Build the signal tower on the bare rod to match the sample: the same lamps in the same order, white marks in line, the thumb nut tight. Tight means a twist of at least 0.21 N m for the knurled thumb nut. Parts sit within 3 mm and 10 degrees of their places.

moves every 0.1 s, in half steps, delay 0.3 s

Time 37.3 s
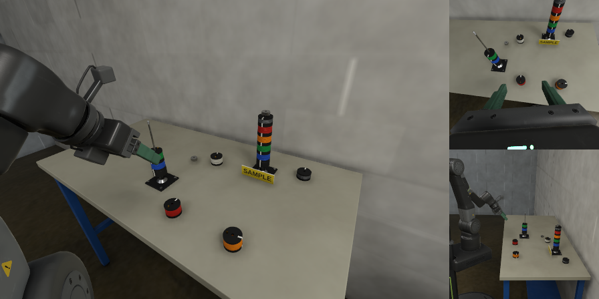C529 R450556344524576560593500463075e458451244

R534524509479482507500
R538524511477480505500
R540526510477480505500
R544530510474478504500
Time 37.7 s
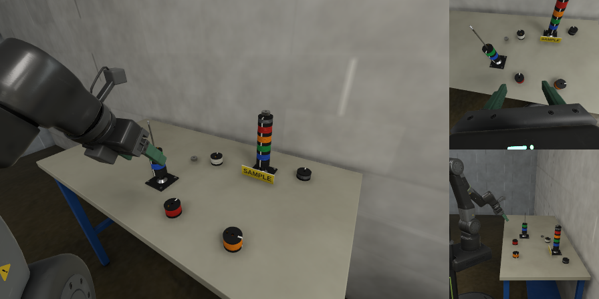C529 R453558345519581556595499469075e455451245

R548534507474474502500
R551540503480472501500
R556544498486472500500
R559548489492472499500
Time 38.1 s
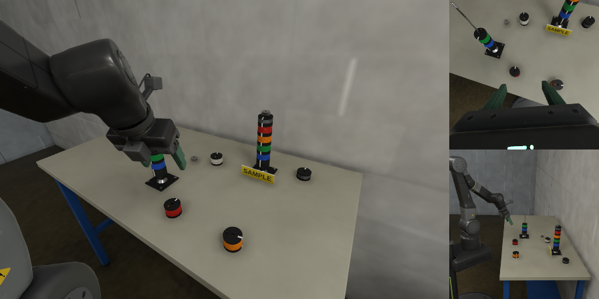C529 R462564347507590542599500484075e447449255

R558552484500472500500
R555554478508474501500
R553552474512476500500
R546550471516478502500
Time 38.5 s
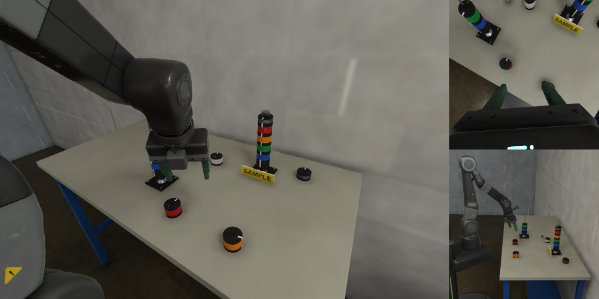C529 R474573347498594533600500505075e448448273

R542548472519478503500
R540550472521480503500
R542552470523480505500
R542548470523478507500
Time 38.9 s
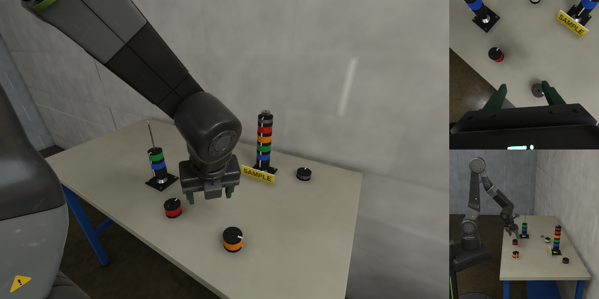C529 R486585342490591540597501523075e458450287

R538544472521480507500
R529536478515484506500
R518524483510490503500
R508514489506494501500
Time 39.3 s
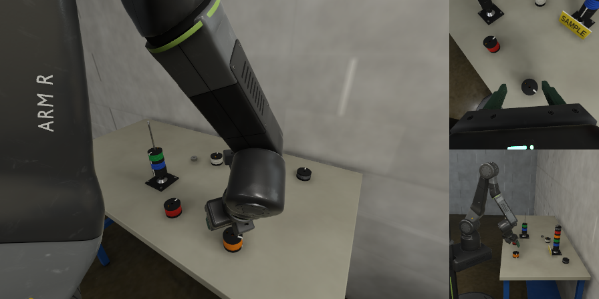C529 R495596336478582552593500538075e482458295

hold
hold
hold
hold
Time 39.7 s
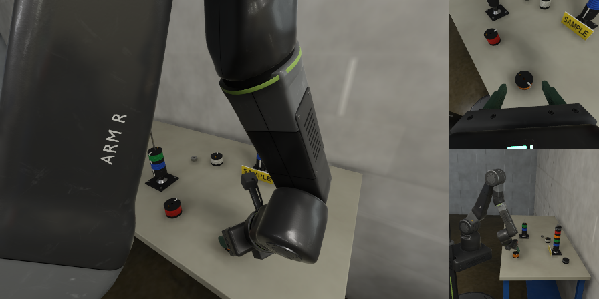C529 R501602332471577558589499545075e497465296

R497508505
R494520511
R490532518
R487538522
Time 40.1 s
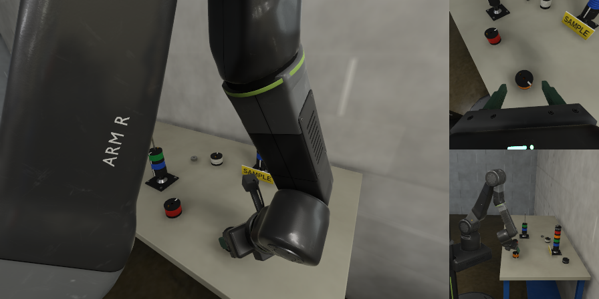C529 R501602332471577557589500546075e497465296

R487540524
R487540524
R488534518
R492524511
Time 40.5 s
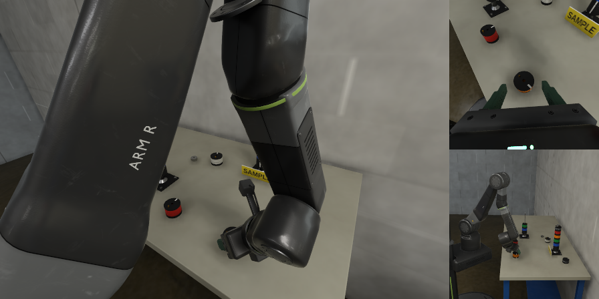C529 R499608334471577557589500546075e503470301

R495510505
hold
R498500500
R500500500500500500460
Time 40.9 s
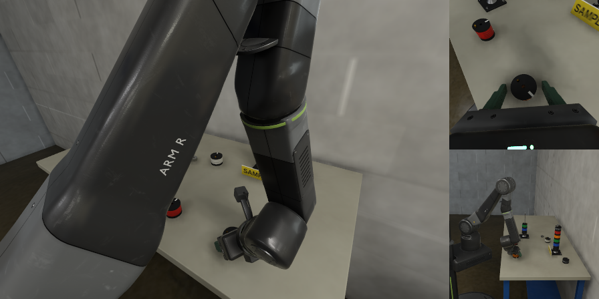C529 R497616339471577557589500546075e508477308

R500500500500500500460
R498498498500500500460
hold
R498500500500500500460
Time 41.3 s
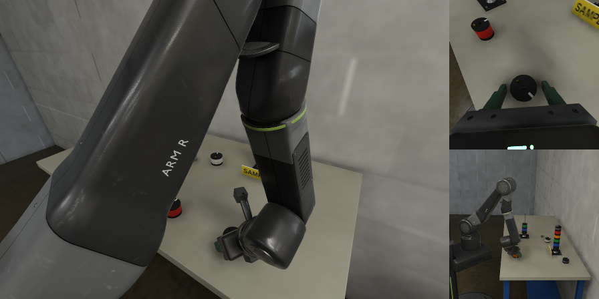C529 R497617340471577557589500546075e508477308

R498500500500500500490
R498500500500500500490
R498500500500500500490
hold
hold
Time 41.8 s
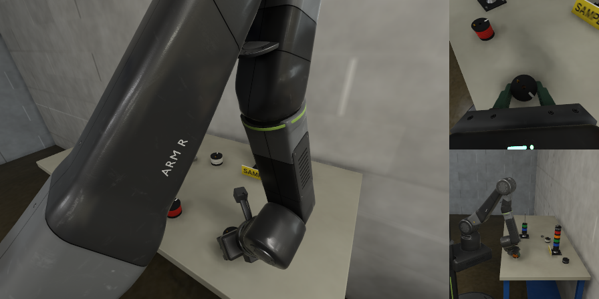C529 R496617340471577557589500546049e508477308

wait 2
R500482500
R498462500
R497440508500508500500
R499422518500516500500
R498406527500522500500
R497398533502528500500
R495396537502532500500
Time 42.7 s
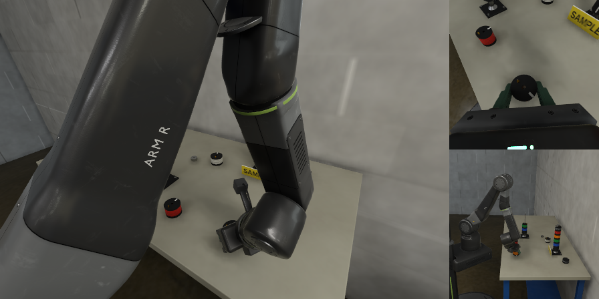C529 R497609340472577558590500543049e501470305

R498396539500534500500
R499394538500532500500
R499394536500532500500
R499398535500532500500
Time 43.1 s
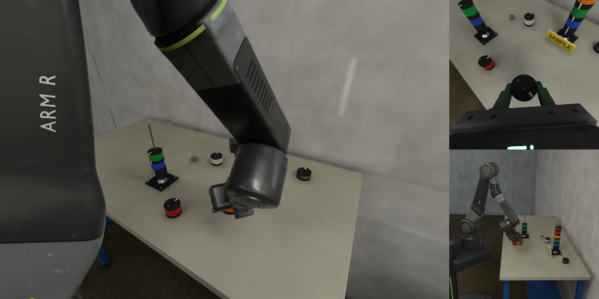C529 R496588347485577562597500524049e475455293

R497402535500532500500
R497406535500532500500
R495410535502532500500
R489420536502532500500
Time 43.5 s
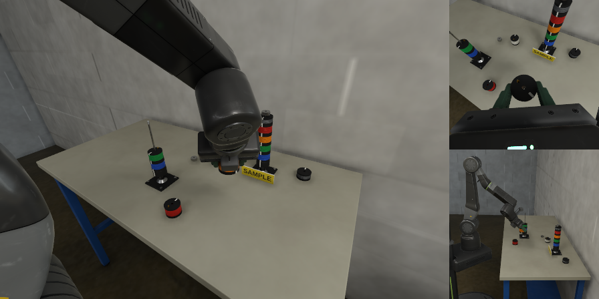C529 R496565355500577564600499500049e451449275

R483432537502530500500
R477440538502530500500
R470448541502534502500
R460456546502536502500
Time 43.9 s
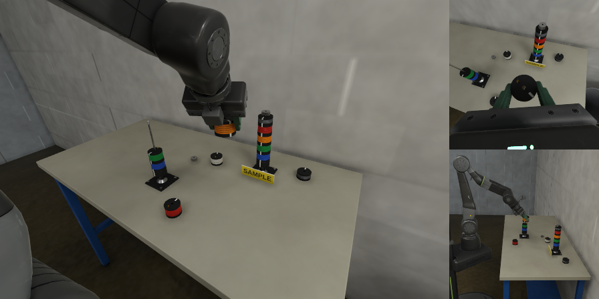C529 R495545363515577562597499477049e444448262

R447468550500536500500
R435482554500536500500
R425498557502538500500
R419512558502538502500
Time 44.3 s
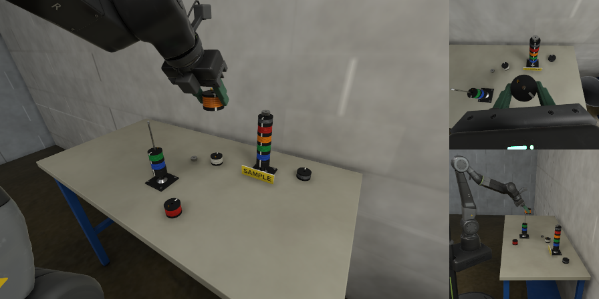C529 R488534372530577556589500454049e445448260

R415522557502534502500
R415528553500532500500
R414532551500532500500
R414532551500532502500
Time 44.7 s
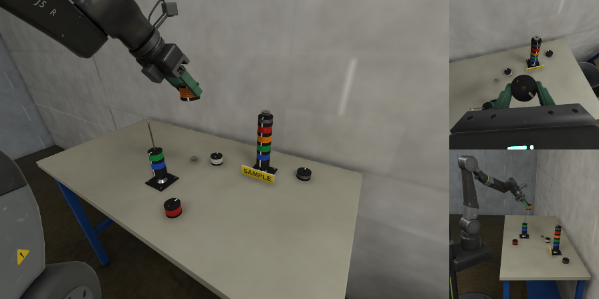C529 R472532384545577546572499431049e446448275

R414532551500532502500
R414530549500532500500
R421532544500528500500
R434536536500524502500
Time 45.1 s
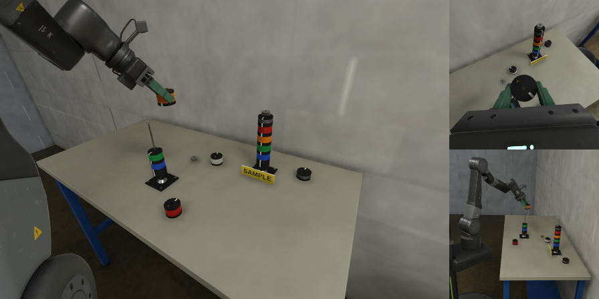C529 R453539396555577533553499415049e436452297

R461538522502516502500
R485538508
R500524500500500500500
R502508498
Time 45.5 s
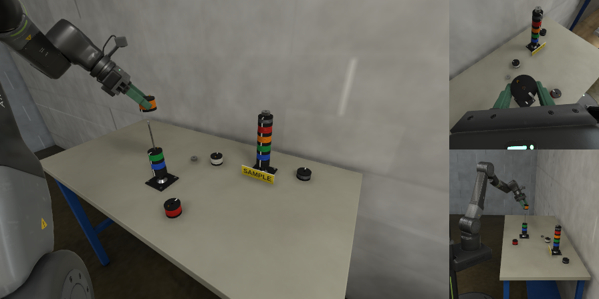C529 R437546405561577522535499406049e424462315

hold
hold
hold
hold
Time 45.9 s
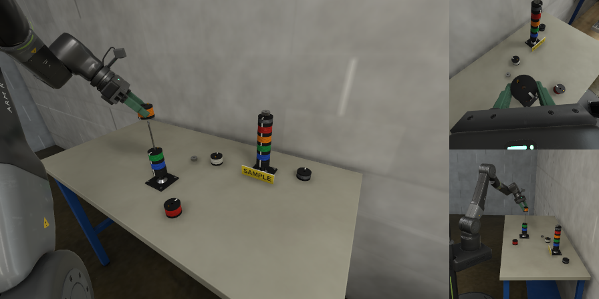C529 R433552407561577519530499405049e421464319

R503498495
hold
hold
R502498498
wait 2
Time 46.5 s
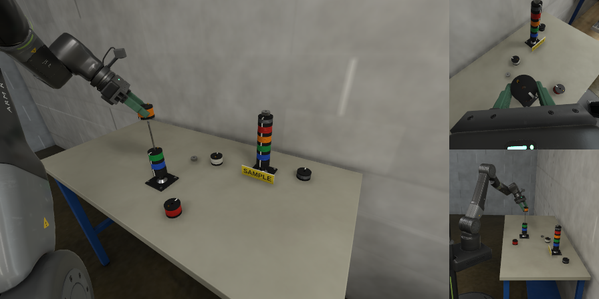C529 R434552407561577519530499405049e422464319

R502504498
R504514497
R504520497
R502520498
R500528498
R500540498
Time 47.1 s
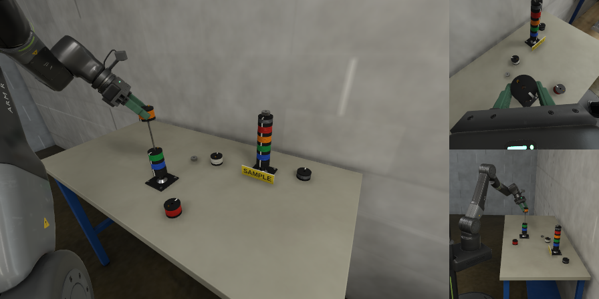C529 R434555407561577519530499405049e422464320

R502556498
R502570498
R502574498
R502568498
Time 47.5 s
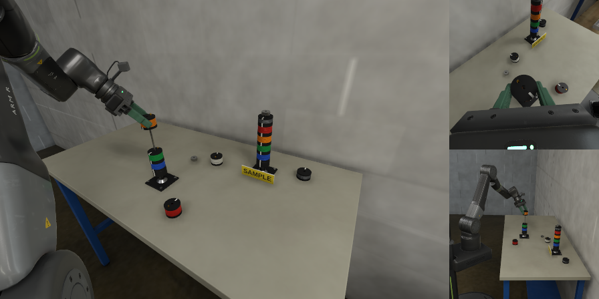C529 R434562407561577519530499405049e420466322

R502550498
R500532498
R500522498
R502518498
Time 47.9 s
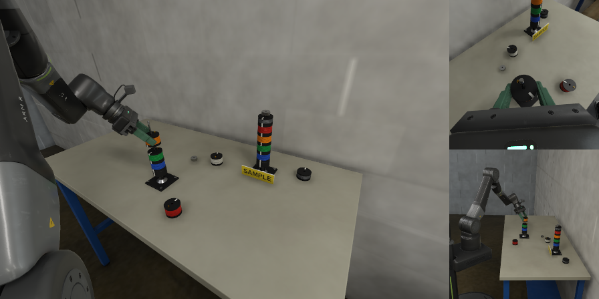C529 R434578407562577519530499405049e417472329

R502510498
hold
hold
R502500498500500500526
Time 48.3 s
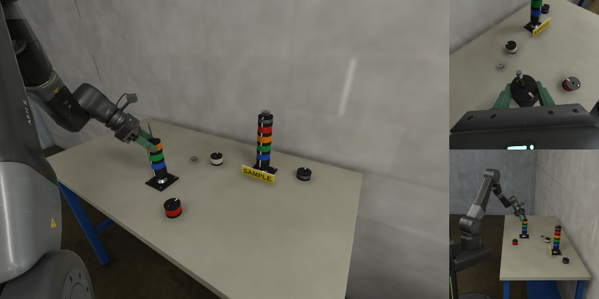C529 R434583407561577519530499405049e416475332

hold
hold
hold
R502500500
hold
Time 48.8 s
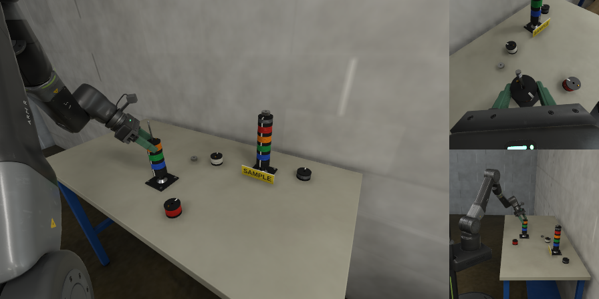C529 R434583407562576519530500405063e416475332

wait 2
R491486495
R480474491
R467462483500502502500
R459460470
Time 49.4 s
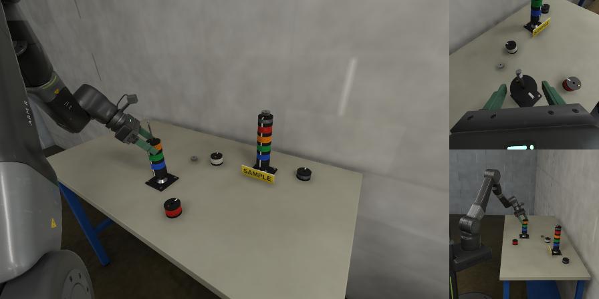C529 R434583407562577519530499405075e416475333

R465482442499508506500
R478516418497514510500
R489538409496518513500
R499546407496518513500
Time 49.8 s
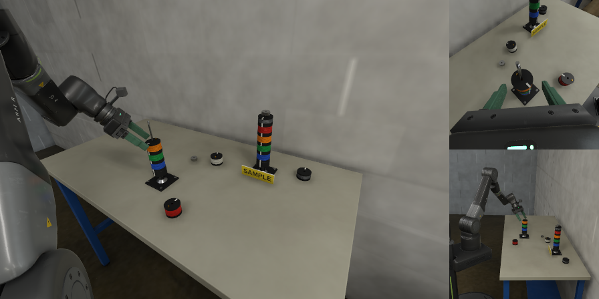C529 R427576403561577519529500404075e414471327

R520550414498518514500
R541552423498520514500
R562550441498520514500
R572548455498518514500
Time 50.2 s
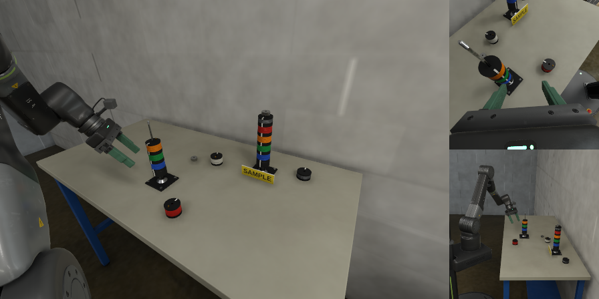C529 R424583384556582510518500402075e413468320

R572540467500516512500
R563532475499514510500
R548524481499510508500
R533516487501506504500
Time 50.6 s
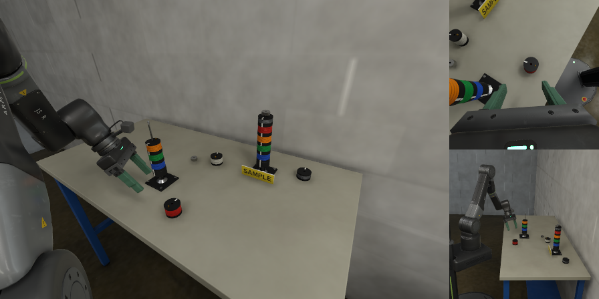C529 R436594371548588502504500400075e419466321

R515506492
hold
R500498498500500500500
hold
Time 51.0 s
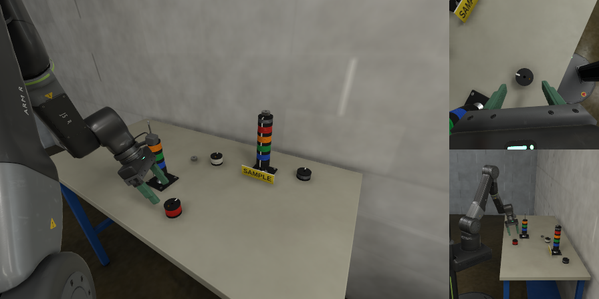C529 R447600367542591498495500400075e424467325

R502502500
R504510499
R508522499
R514534498
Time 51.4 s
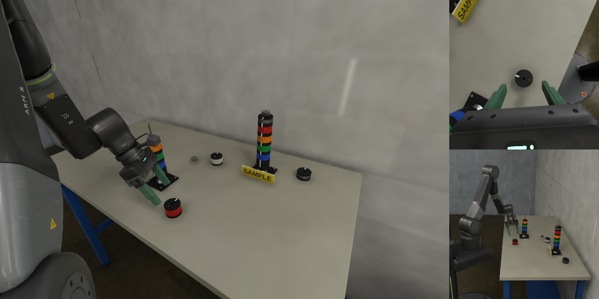C529 R447600367542591498495500400075e425467325

R518544497
R518546497
R516546498
R514538498
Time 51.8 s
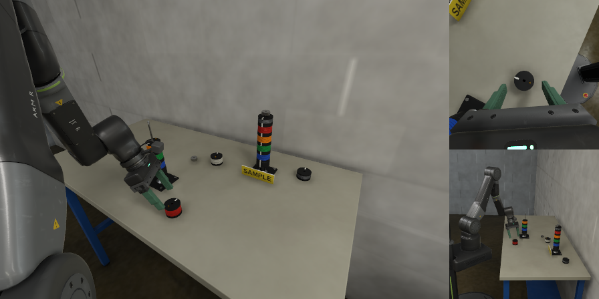C529 R450607367543590498495500400075e424470329

R512526496
R506512497
hold
hold
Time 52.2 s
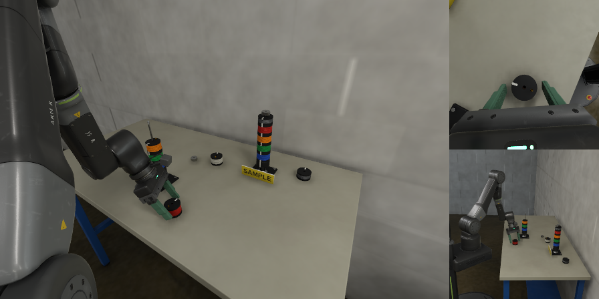C529 R453616367543590497495500400075e425476338

R500500500500500502460
R500500498500500500460
R500498498500500500460
hold
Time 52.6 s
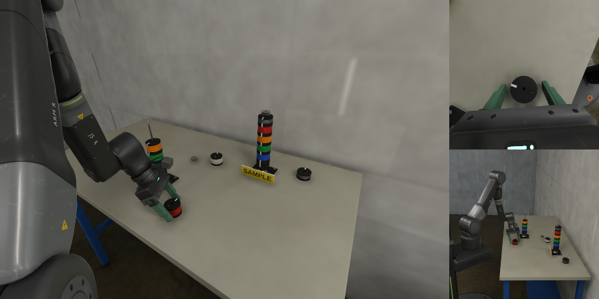C529 R453617367542591498495500400075e425477339

R502498498500500500460
R502500498500500500460
R502500498500500500490
R500500498500500500490
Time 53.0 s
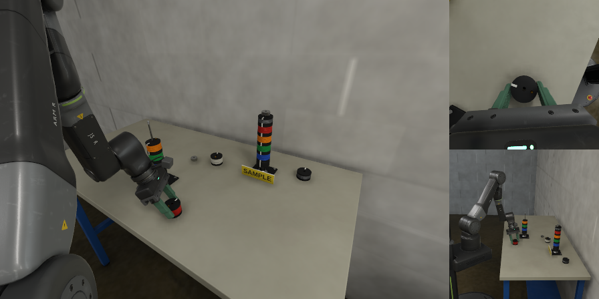C529 R453617367542591498495500400052e425477339

R500500498500500500490
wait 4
R502482500
R502464500500498500500
R501452504500486500500
R497450508500474500500
R496454513500468500500
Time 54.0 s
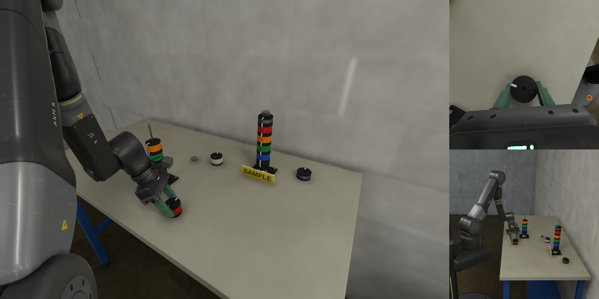C529 R453616367542591498495499400049e425476338

R494458515502464500500
R494462515502462500500
R494464513500462500500
R496466513500462500500
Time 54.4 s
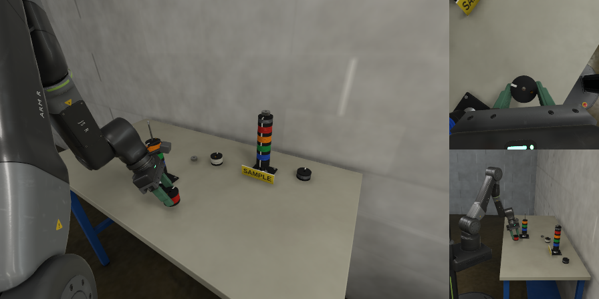C529 R453606369542591504512499401049e427469329

R496466513500462500500
R494466513500462500500
R494466513500464500500
R494466513500464500500
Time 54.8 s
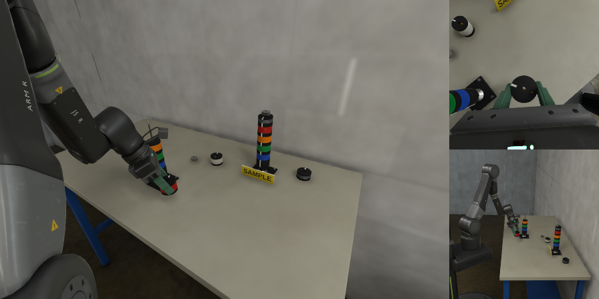C529 R451598372539591517540500408049e430463321

R494464513500462500500
R494464513502462500500
R494466513502462500500
R492466513500462500500
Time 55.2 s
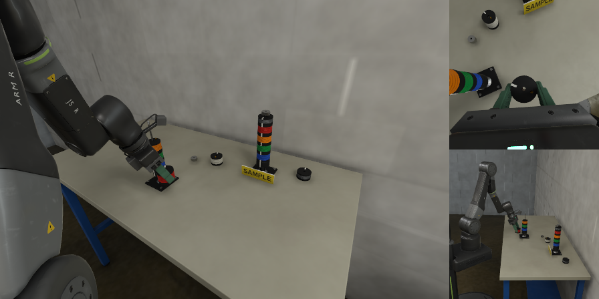C529 R450590376532591527564499424049e434459314

R492466513500462500500
R492466513500462500500
R492466513500462500500
R492466513500462500500
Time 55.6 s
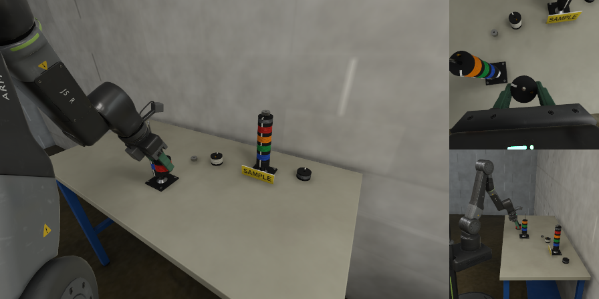C529 R448583379523591535584500446049e437455306

R492466511500462500500
R492466511500462498500
R492468511500462498500
R490468514500462500500
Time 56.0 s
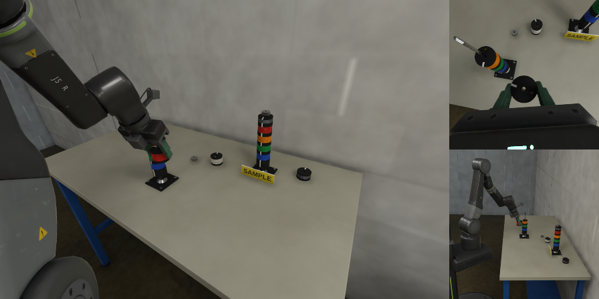C529 R446576382512591541596500472049e439453299

R490468514500462500500
R490468514500462500500
R490468514500462500500
R490470514500462500500
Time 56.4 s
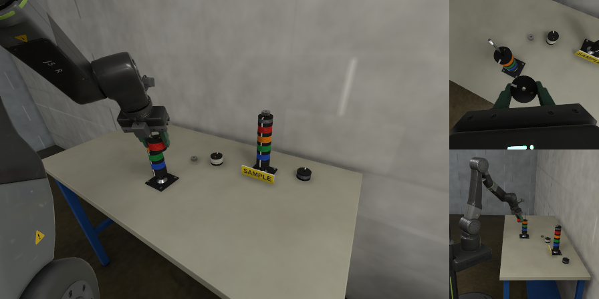C529 R445570384502591542600500497049e441451294

R490470514500462500500
R490470514500460500500
R490472516500460500500
R490474516500462498500
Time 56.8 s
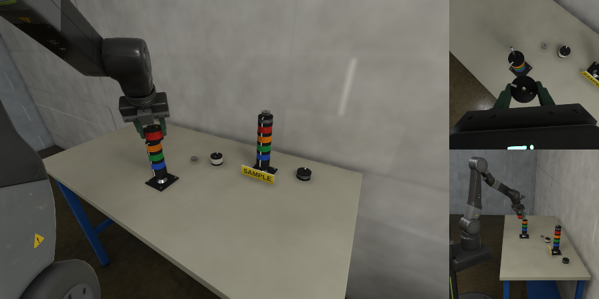C529 R442563388489590541597500525049e443451292

R490474516500462500500
R488476516500462500500
R488478518500462500500
R489480520500462500500
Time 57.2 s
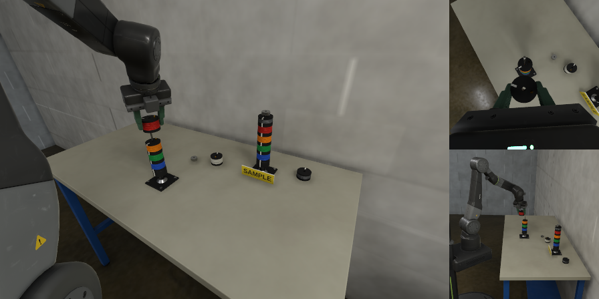C529 R440556392477591535583499556049e444451294

R487482522500462500500
R485486524500464500500
R485488524500464500500
R486488526500462500500
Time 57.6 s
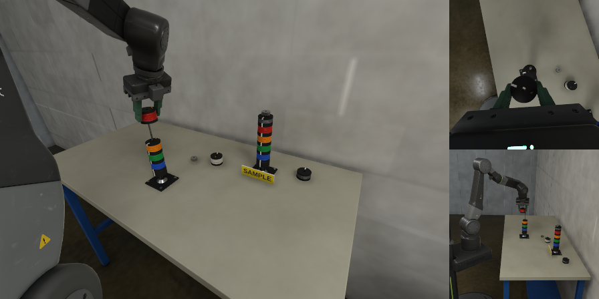C529 R437551396468591527563500577049e445453299

R488490526500462500500
R487498524500464502500
R487506522500466502500
R492518513500478500500
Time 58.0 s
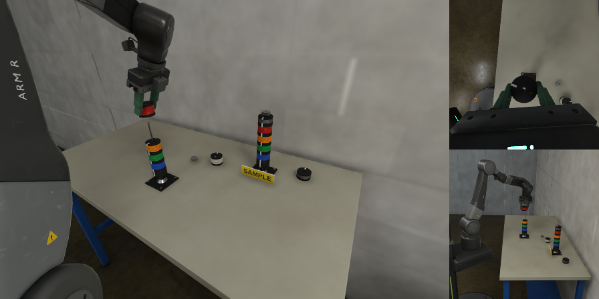C529 R434549402462591516539500592049e445456308

R497526505
R500518498
hold
hold
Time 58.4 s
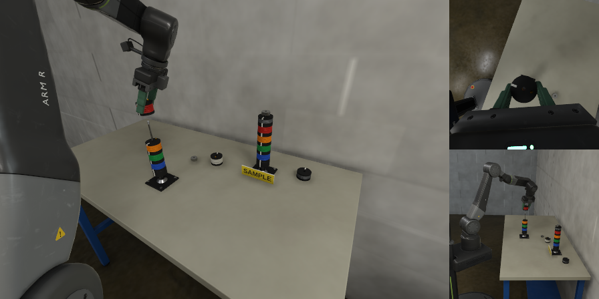C529 R432550407458591506516500599049e445460317

hold
hold
hold
R497498496
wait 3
